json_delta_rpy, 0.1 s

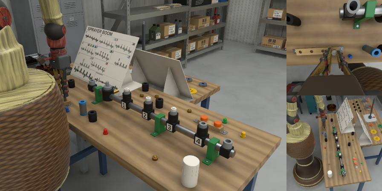R 287 293 58, 0 -1 -100, 21 -98 0, 17. Base. Camera -4 -799 558, 50 75 -43, 83 -55 0

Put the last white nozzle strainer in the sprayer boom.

{"arm": {"position": {"x": 1.4, "y": -3.6, "z": 9.6}, "grip": 0.00}}
